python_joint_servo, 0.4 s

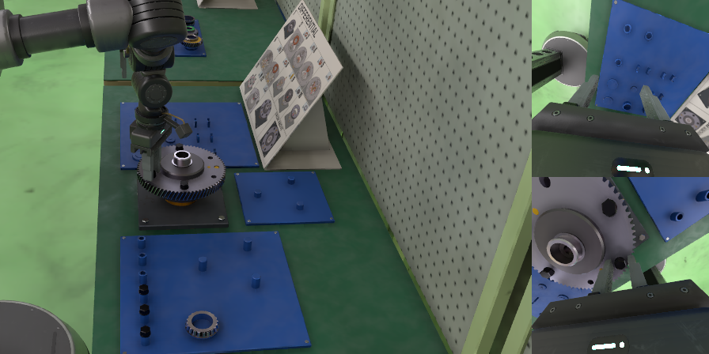R joints 105 4 -128 110 -51 2 -142, 445 -81 106, 0 0 -100, -45 -89 0, 27. L joints 103 46 -113 124 -74 0 79, 431 300 161, 0 0 -100, 100 4 0, 75. Torso joints 782. Base. Camera 396 -1419 987, 19 81 -55, 98 -17 9
right.servo_j([1.830, 0.075, -2.239, 1.924, -0.882, 0.036, -2.476])
right.gripper.move(0.027)
left.servo_j([1.795, 0.796, -1.967, 2.170, -1.290, 0.001, 1.386])
left.gripper.move(0.075)
torso.move(0.782)
base.move(0.000, 0.000, 0.000)

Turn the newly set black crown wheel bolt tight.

right.servo_j([1.833, 0.072, -2.246, 1.923, -0.874, 0.038, -2.547])
right.gripper.move(0.010)
